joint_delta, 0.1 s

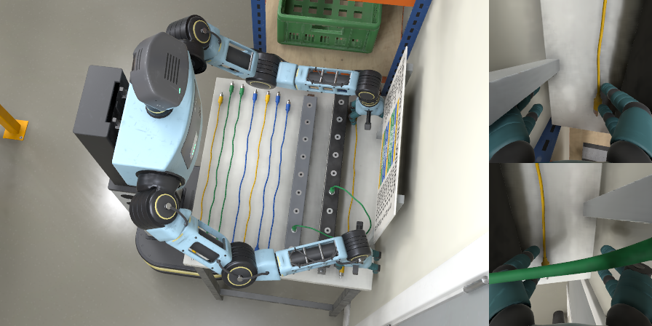R joints 46 20 -37 63 36 -87 21, 603 -223 35, 15 0 -99, 99 0 15, 87, tips 19 -52 131, 19 51 131, -19 51 131, -19 -51 131. L joints 39 6 -9 64 10 -92 5, 605 235 35, 17 0 -99, -99 1 -17, 87, tips 18 51 131, 19 -52 131, -19 -52 131, -19 52 131. Torso joints 777. Base. Camera 406 -585 1849, -9 32 -94, 99 14 -4

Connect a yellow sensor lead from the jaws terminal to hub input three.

R507494498486500497497501t500500500i500500500m500500500r500500500 L502499498494499499500502t500502500i500499500m500499500r500501500 B500500500
